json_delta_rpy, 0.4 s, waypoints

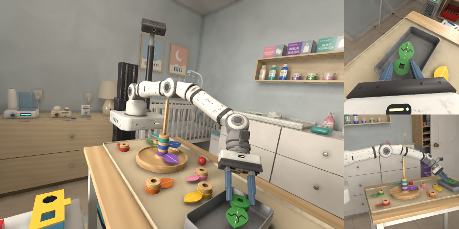R 919 -75 57, 47 -51 -72, -73 -69 1, 46. Base. Camera 1093 -462 320, -78 60 -16, 59 80 10

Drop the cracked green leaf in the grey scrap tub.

{"arm": {"position": {"x": -0.2, "y": -0.1, "z": 1.4}, "rotation": {"roll": 0.2, "pitch": -0.1, "yaw": 0.0}, "grip": 0.51}, "base": {"forward": -0.3, "left": 0.0, "turn_left": 0.0}}
